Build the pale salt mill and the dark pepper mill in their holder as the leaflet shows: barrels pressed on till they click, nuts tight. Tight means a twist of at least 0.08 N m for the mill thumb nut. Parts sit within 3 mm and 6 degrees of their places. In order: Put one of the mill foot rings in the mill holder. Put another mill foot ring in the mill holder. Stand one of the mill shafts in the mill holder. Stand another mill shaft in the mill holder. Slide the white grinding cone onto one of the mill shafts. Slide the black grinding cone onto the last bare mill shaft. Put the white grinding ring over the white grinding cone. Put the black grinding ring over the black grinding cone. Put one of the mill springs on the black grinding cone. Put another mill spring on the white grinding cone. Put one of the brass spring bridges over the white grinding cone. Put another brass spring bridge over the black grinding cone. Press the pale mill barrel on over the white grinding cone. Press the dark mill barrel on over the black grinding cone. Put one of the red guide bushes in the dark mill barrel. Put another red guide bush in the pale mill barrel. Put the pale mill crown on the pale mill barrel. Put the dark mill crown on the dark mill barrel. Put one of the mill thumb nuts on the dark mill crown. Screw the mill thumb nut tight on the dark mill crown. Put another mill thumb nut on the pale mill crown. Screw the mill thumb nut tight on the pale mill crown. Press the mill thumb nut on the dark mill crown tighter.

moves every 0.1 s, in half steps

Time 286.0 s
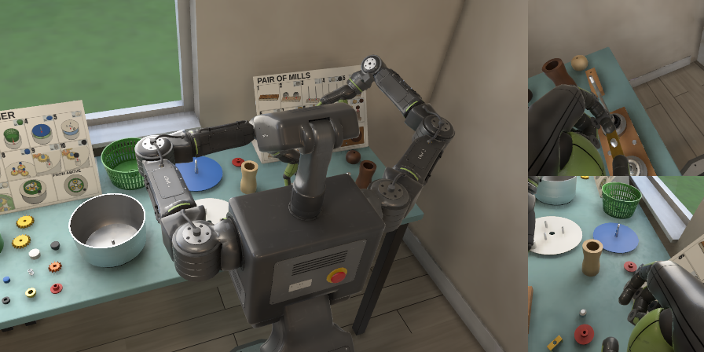C543 R567718546493591458401500516024t516520606i517574608m506544574r490540566l478539560e630688501 L547735488513592464406500465015t517474607i517434608m507455562r490457556l478458551e449693466

L503552500
L503572500e508540501
L503580497e511542501
L503578497e510540500
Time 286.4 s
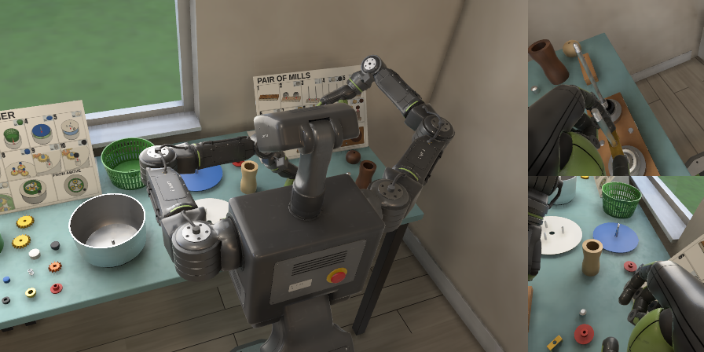C543 R567718546493591458401500516024t516520606i517574608m506544574r490540566l478539560e630688501 L548749489513592464406500465015t517474607i517434608m507455562r490457556l478458551e451701466

L502562499
L500544497
L499524498
L499510498t500496498i501506497
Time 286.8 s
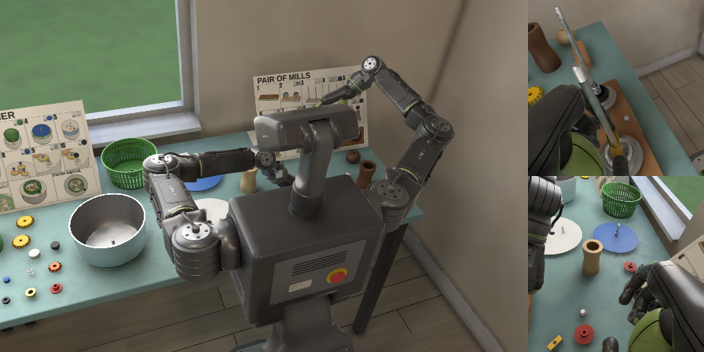C543 R567718546493591458401500516024t516520606i517574608m506544574r490540566l478539560e630689501 L548759489513592464406500465015t517474607i517434608m507455562r490457556l478458551e452707465

L499502498t500499499i500502499
Lt500501500i500499500
Lt499504500i499497500
Lt499506500i499495500
